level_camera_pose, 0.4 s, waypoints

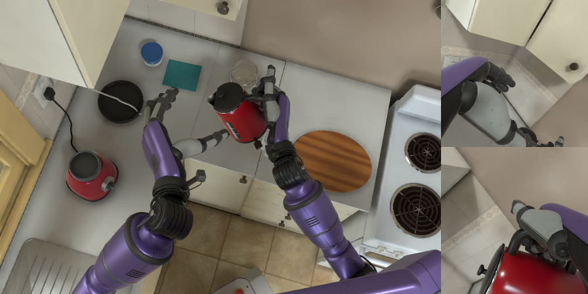R 151 1516 735, -75 27 60, 59 -11 80, 0, tips 94 175 136, 39 86 134, 9 87 124, -21 84 115, -51 85 122. L -2 1260 537, 56 43 71, 78 2 -63, 159, tips 26 11 218, 37 -174 219, 7 -175 219, -22 -176 213, -48 -173 184. Camera 1820, 5 94 33, 100 -5 0
R538879434425527560559489580000t500500500i500500500m500500500r500500500l500500500 L500815384556543571578502437159t500500500i500500500m500500500r500500500l500500500

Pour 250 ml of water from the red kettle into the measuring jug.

R558867437426536556554482582000i500500496m500500496r500500498l500500499 L506839379561550561570501429159t500501500l500499499
